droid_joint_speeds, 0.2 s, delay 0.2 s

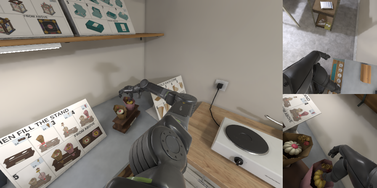R joints 121 115 -119 73 122 -39 -66, 304 -744 183, 38 -18 -91, 93 4 38, 62, tips 14 8 125, 24 85 125, 6 85 125, -10 41 66, -22 39 60. L joints 87 97 -68 122 89 -84 133, 368 412 321, 50 -56 -66, -3 -77 64, 96, tips 15 12 123, 23 -104 125, 7 -106 126, -10 -41 66, -21 -39 60. Torso joints 388. Base. Head -76 31. Camera 9 -87 653, 20 -83 -52, -97 -24 0

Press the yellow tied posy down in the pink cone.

[-0.19, -0.01, 0.32, 0.08, -0.12, -0.11, 0.21, 0.35, 0.000, 0.000, 0.000, 0.000, 0.000, 0.000, 0.000, 0.000, 0.000, 0.000, 0.000, 0.000, 0.000, 0.000, 0.000, 0.00, 0.01, 0.00, 0.00, 0.00, 0.00, -0.01, 0.00, 0.000, 0.000, 0.000, 0.000, 0.000, 0.000, 0.000, 0.000, 0.000, 0.000, 0.000, 0.000, 0.000, 0.000, 0.000, 0.000, 0.000, 0.000, 0.00, 0.00, 0.00]
